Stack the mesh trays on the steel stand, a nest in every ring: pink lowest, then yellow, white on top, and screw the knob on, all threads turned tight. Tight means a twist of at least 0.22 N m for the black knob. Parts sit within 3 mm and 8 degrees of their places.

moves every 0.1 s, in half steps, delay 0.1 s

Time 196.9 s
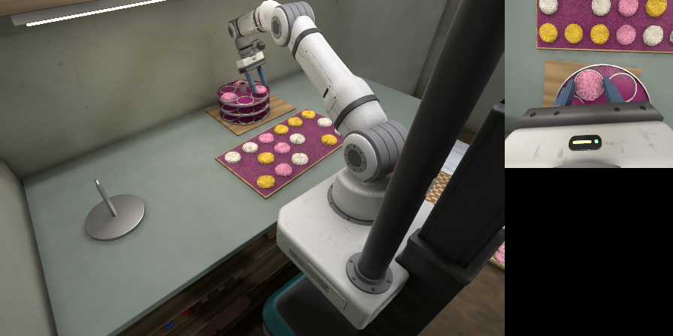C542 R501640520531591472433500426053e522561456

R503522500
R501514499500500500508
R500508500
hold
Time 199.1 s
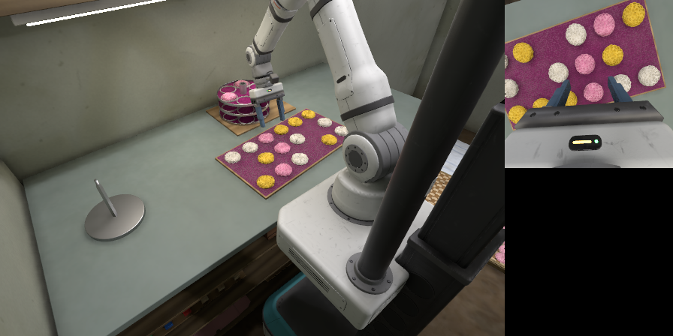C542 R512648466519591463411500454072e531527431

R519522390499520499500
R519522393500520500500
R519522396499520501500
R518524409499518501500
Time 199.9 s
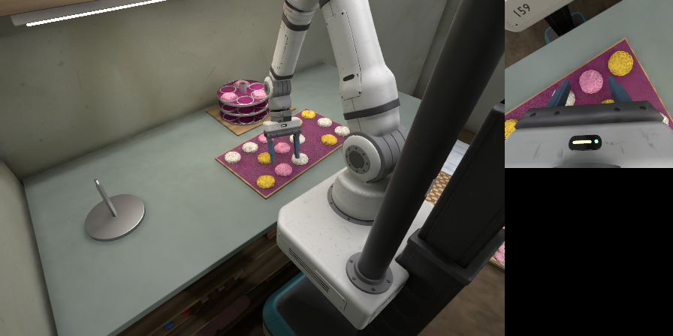C542 R519658428510591459403500477072e533519420

R500506497
hold
hold
hold
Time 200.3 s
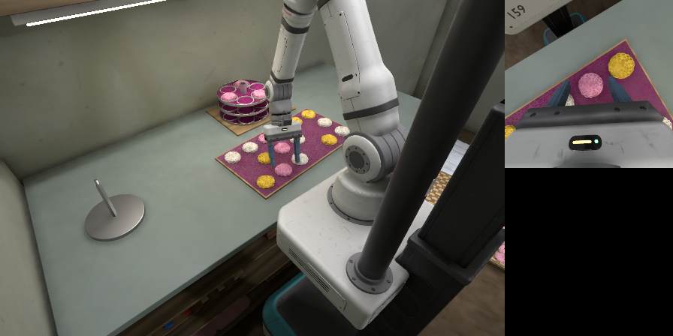C542 R519659427509591459403500477072e532520421

R500508500500500500497
R500518500
R497530500
R496534502500500500497
R497530500
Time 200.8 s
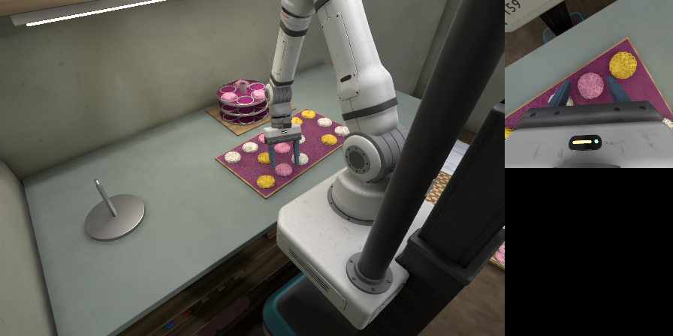C542 R519663427509591459403500477069e531522424

R499520501500500500497
hold
R500502500
R500500500
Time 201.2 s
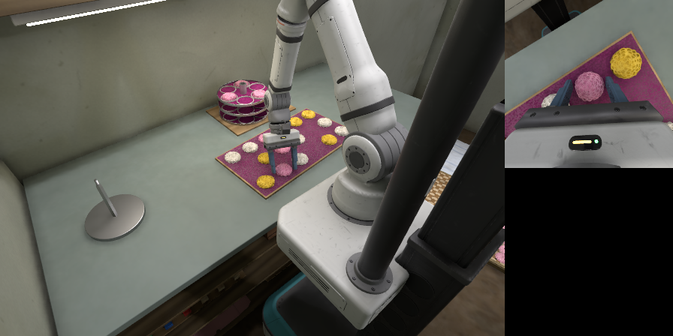C542 R519667427510590459403500477063e528525427

R500500500500500500497
hold
R500500500500500500497
hold
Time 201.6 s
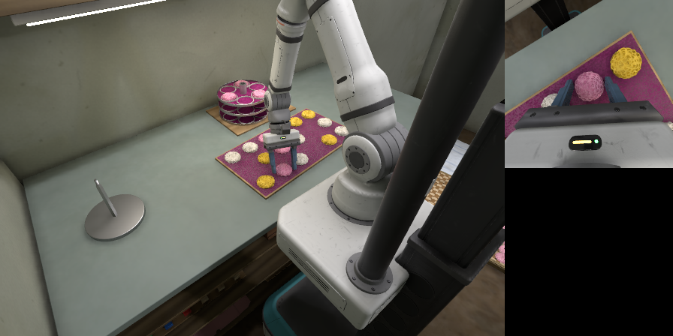C542 R519667427510591459403500477060e528525428

R500500500500500500497
hold
R500500500500500500497
hold
R500500500500500500497
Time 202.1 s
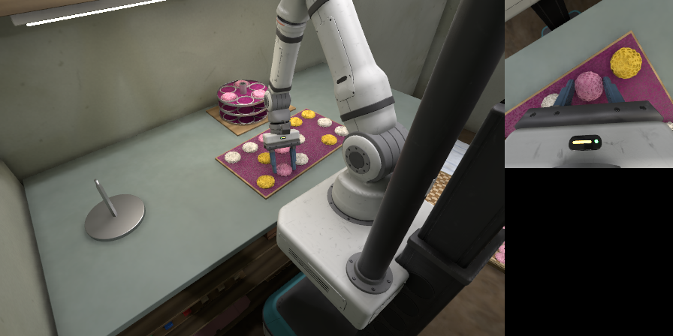C542 R519667427510591459403500477054e528525428

hold
R500500500500500500497
hold
R500500500500500500497
R500492500
R500478500
R496458513
R486442536
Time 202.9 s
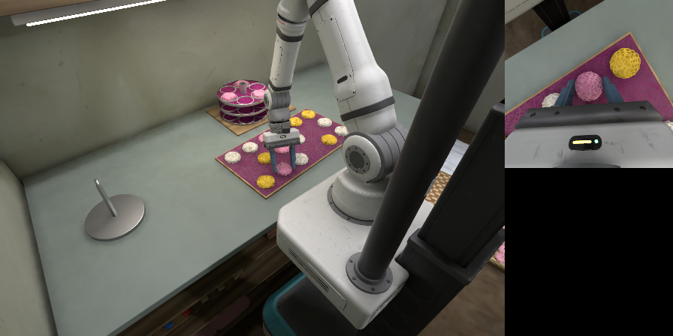C542 R519666427510590459403500477052e529524426

R475440566500500500497
R465452589
R460464604
R457470607
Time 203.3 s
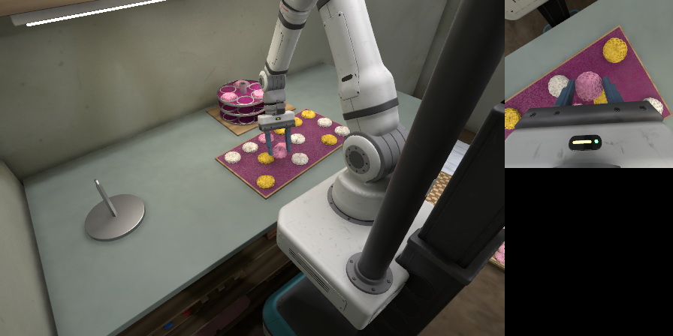C542 R513654442509591459403500477052e532522425

R458470605
R458470605
R458470608
R458470608
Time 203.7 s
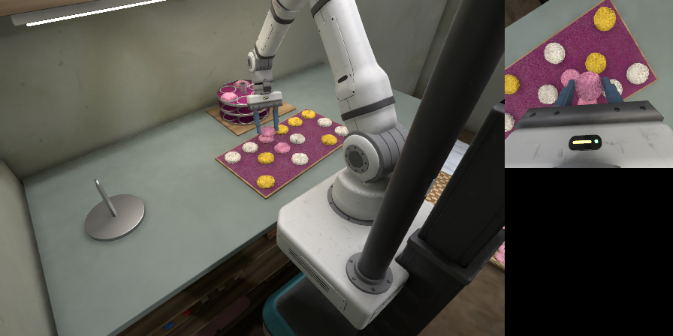C542 R505648461510590458403500477052e530527430

R458468605
R458468605
R458470605
R460470607
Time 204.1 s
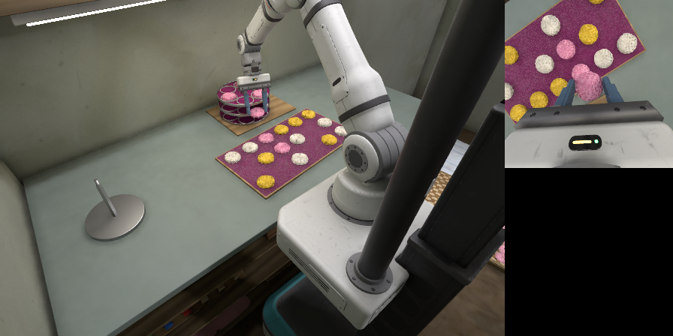C542 R495641485510590458403500477052e526539442

R461474600
R465482589
R473494568
R484506542
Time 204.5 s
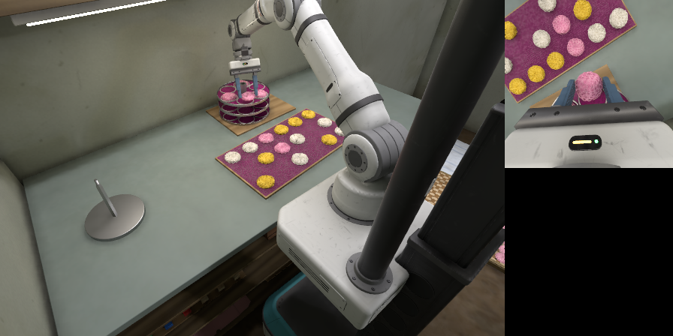C542 R488637503510590458403500477052e522551450

R491510519
R497506506
R499502501
hold
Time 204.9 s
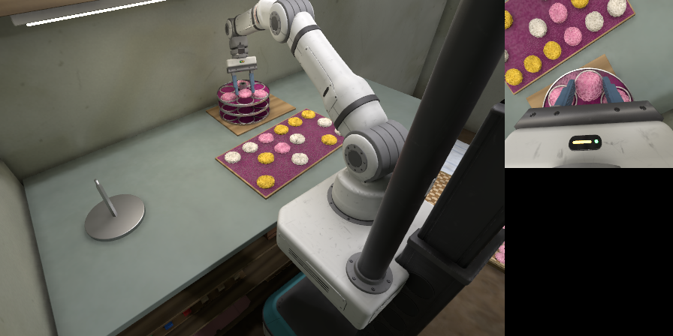C542 R486639509510590458403500477052e521558454

R500500500
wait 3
R500506500
R501514499
R501522499
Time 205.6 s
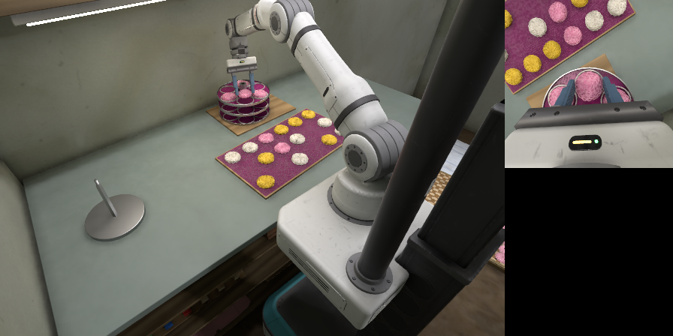C542 R486639509510591459403500477052e521558454

R501522499
R501520499
R501514499500500500508
R500508500
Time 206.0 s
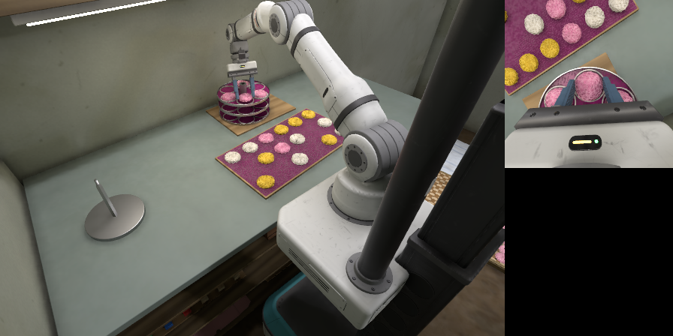C542 R486643509510591459403500477052e520559455

hold
R500500500
hold
hold
R500484500
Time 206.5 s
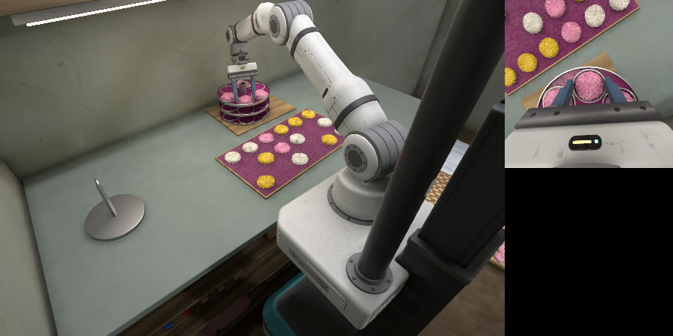C542 R486644509510590459403500477060e520560455

R504472496500502500512
R517470472500512500500
R534482445500522500500
R549500423500530500500
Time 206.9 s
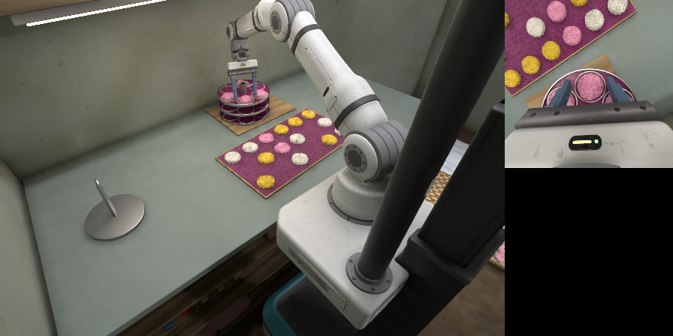C542 R487641507508590458402500480072e522556453

R555520412500534500500
R557532408500534500500
R557534408500534500500
R558534407500536500500
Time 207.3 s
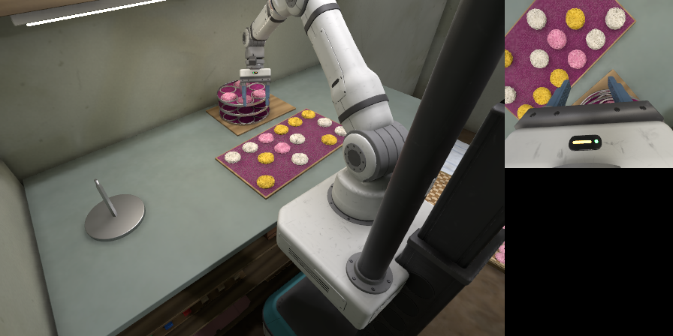C542 R499644488498591458400500505072e532535442

R558534407499536499500
R558534407497534500500
R555536410499534501500
R549536423500530500500
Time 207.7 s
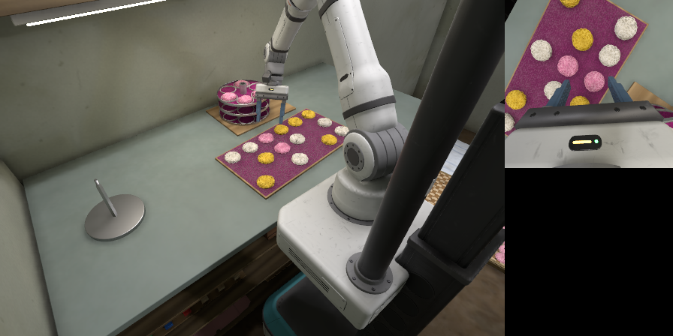C542 R509650471488591459404500527072e538528436

R541536437500526500500
R525532461499516499500
R513524480499508499500
R503514494
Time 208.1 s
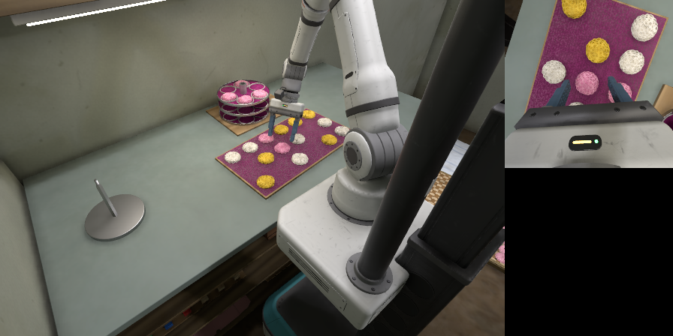C542 R518658458481590462411500545072e543525434

hold
hold
R500500500
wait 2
R500508500500500500497
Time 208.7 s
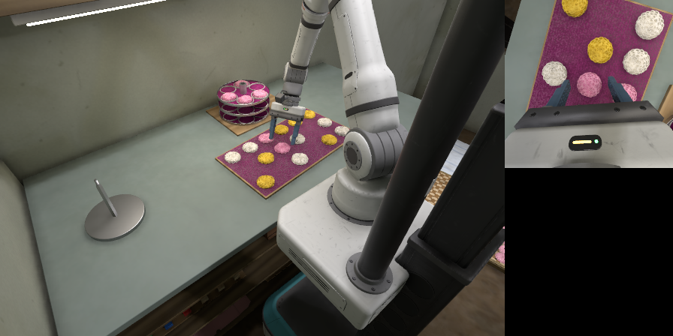C542 R518659457481590462411500545072e543526435

R501518499
R501530499500500500497
R501534499500500500497
R500530500500500500497
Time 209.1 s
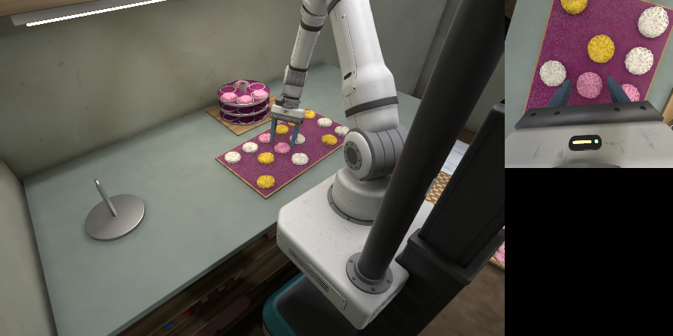C542 R518663457481590462411500545068e542528437

R501520501501500501497
R500508500500500500497
hold
hold
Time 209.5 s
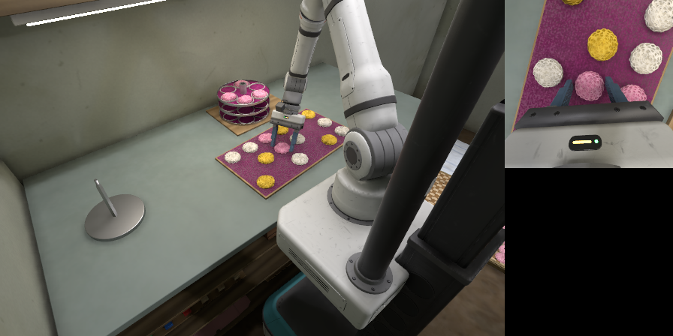C542 R518667457481590462411500545062e541531440

R500500500500500500497
hold
R500500500501502501497
hold
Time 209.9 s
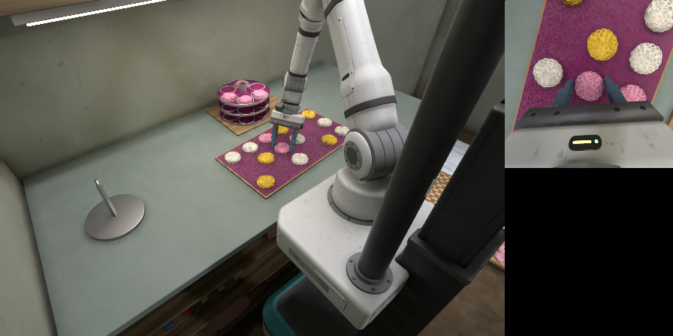C542 R518667457481590462411500545059e541531440

R501498499500500500497
hold
R500500500500500500497
hold
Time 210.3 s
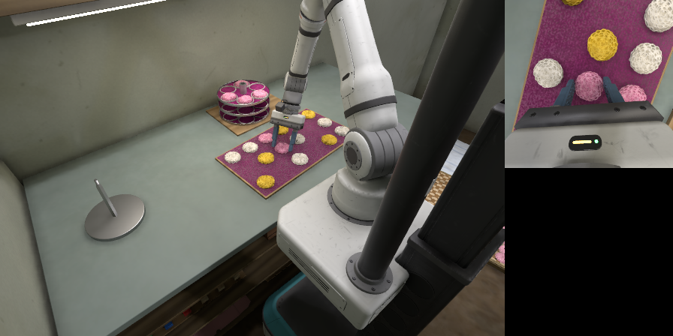C542 R518667457481590462411500545054e542530440

R500500500500500500497
hold
R500500500500500500497
hold
R500500500500500500497
R500498500
R500486500
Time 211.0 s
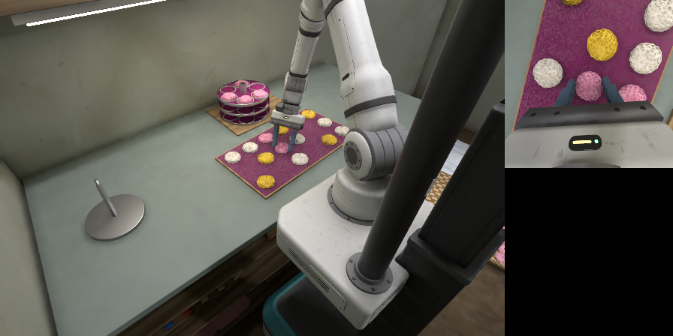C542 R518667457480590462411500545052e542530440

R501468501
R498442509500504500500
R494422522500510500500
R487418547500516500500
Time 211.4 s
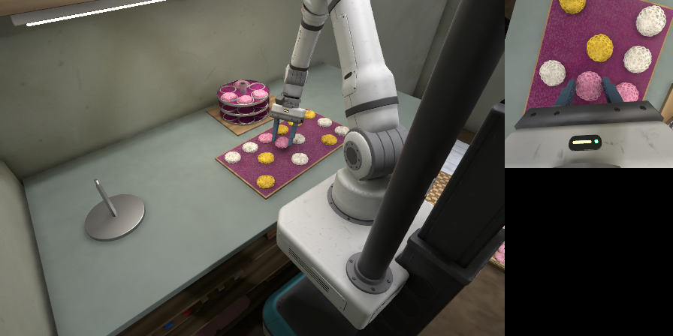C542 R518659458480590462412500547052e543527436

R481428572500520500500
R475446593500520500500
R472460602500520500500
R471468606499520501500
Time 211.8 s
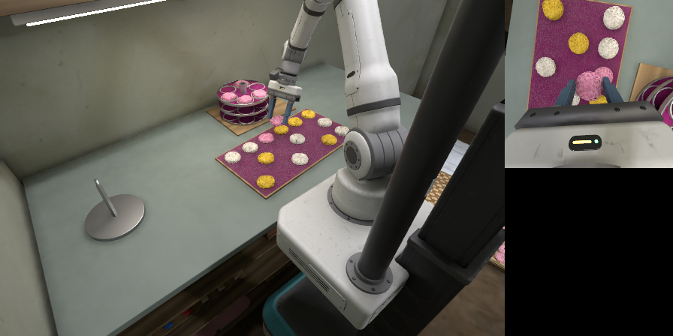C542 R513645476475591466420500560052e545525434

R472470607499522501500
R472470607500522500500
R471470606500520500500
R469468605500520500500
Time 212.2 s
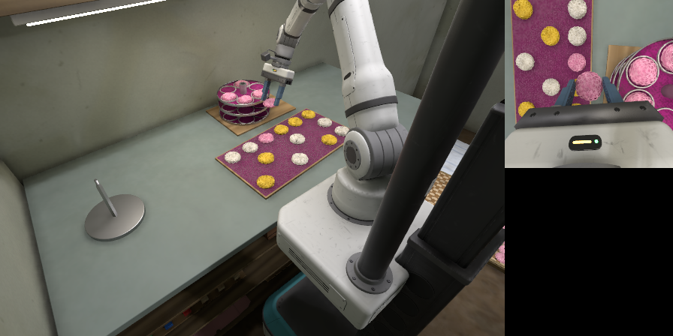C542 R508640496471590469428501570052e544530440

R471470606501520501500
R471468606501522501500
R472470607501522501500
R472474607500520500500
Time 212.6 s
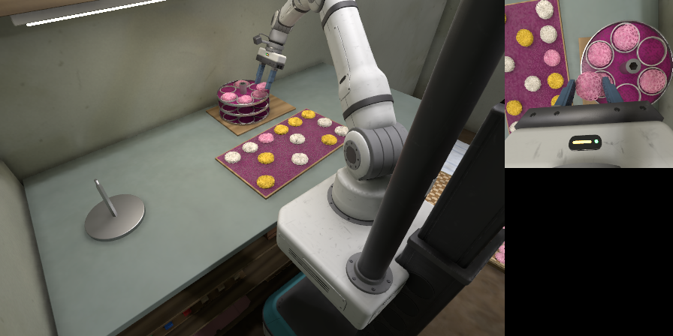C542 R501633517466590474439501579052e542540449

R474486603500520500500
R477512582501518501500
R484536556501514501500
R491540530503510500500
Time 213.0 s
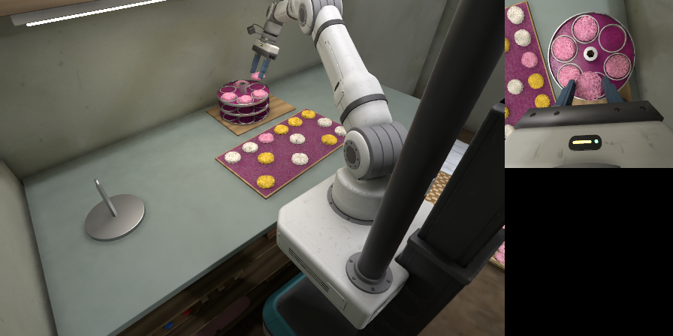C542 R496633536463590478450501587052e540556460

R496530513
R499514501
R500506500
hold
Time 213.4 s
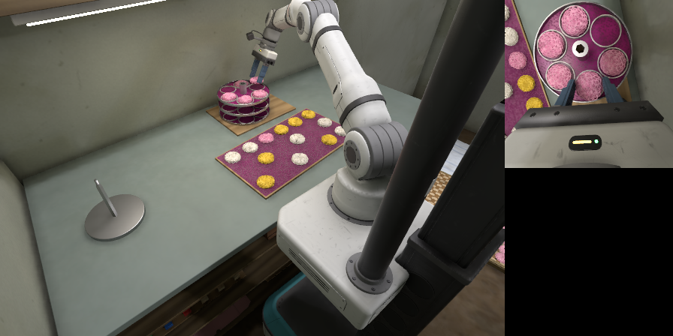C542 R496638538463591480453500588052e539562463

hold
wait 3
R501506499
R501514499
R501522499
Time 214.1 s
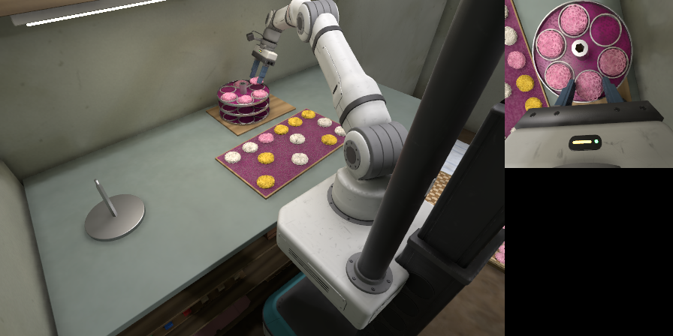C542 R496639538463591480453500588052e539562463

R500524500
R499520499
R499514499500500500509
R501506499
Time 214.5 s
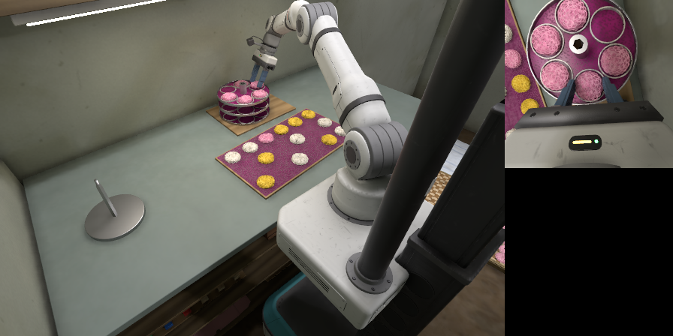C542 R496644538463591480453500588052e539563464

hold
hold
hold
hold
R499486499
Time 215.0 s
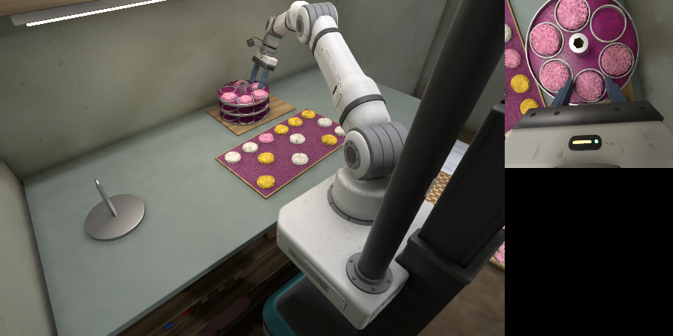C542 R496644538463591480453500588061e539563464

R500474492500502500511
R504470460500506500500
R509480425499510501500
R511488399500512500500
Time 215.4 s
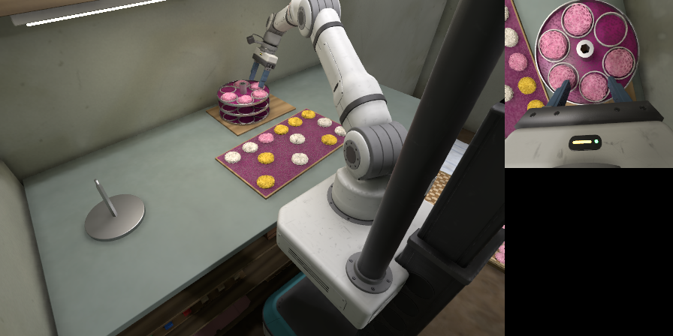C542 R496640533462591481455500589072e540558461

R512496389500514500500
R512500386500514500500
R513500385499514499500
R513500385499514499500
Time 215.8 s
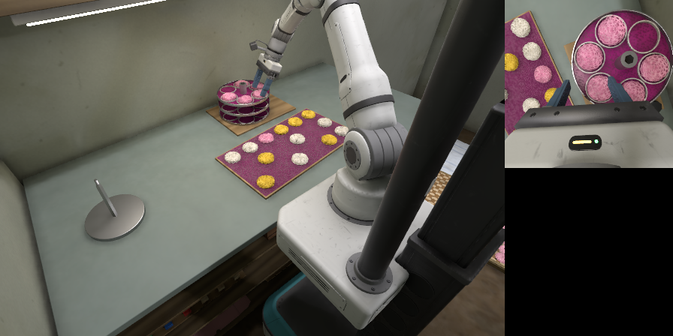C542 R499639511460591485464499593072e542537447

R513502385497514500500
R513504385499514501500
R512510389500514500500
R511536405499514499500
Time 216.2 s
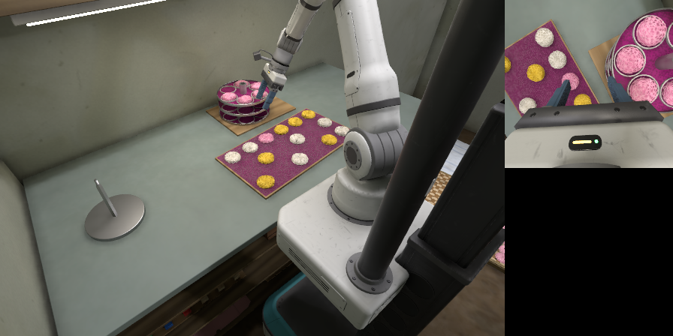C542 R501640488458590489474499597072e545523432

R508564426499514499500
R505582459497514500500
R502580483500512500500
R500560497
